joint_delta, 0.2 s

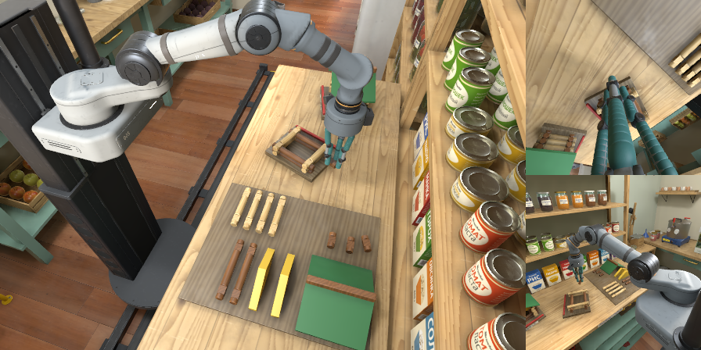R joints -35 23 65 57 -19 68 3, 668 196 100, 0 0 -100, -16 -99 0, 23. Torso joints 843. Base. Camera 668 -496 814, -20 61 -76, 95 30 -1

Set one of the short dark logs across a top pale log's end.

R481467494506506500464493 B500500500
